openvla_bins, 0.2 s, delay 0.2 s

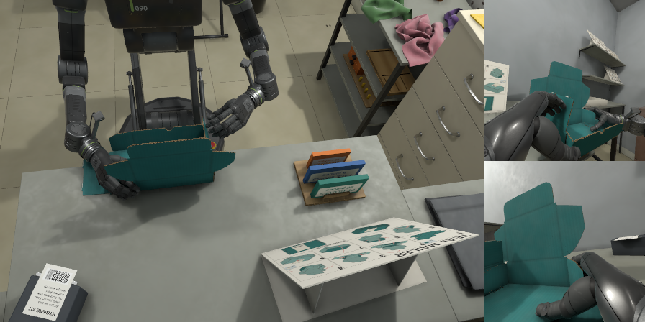R -303 52 1080, 83 42 37, 13 50 -86, 87, tips 37 -2 123, 20 103 125, 4 97 125, -12 93 122, -28 98 106. L -92 -118 1115, -88 45 14, -7 -41 91, 76, tips 15 -1 124, 22 -93 125, 4 -92 126, -12 -93 122, -28 -94 107. Base. Camera 1800, 9 -51 -86

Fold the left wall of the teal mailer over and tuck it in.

128 128 128 128 128 128 255 128 128 128 128 128 128 128 128 128 128 128 128 128 128 128 117 142 123 124 142 122 202 128 128 128 128 128 128 128 128 128 128 128 128 128 128 128 128 128 128
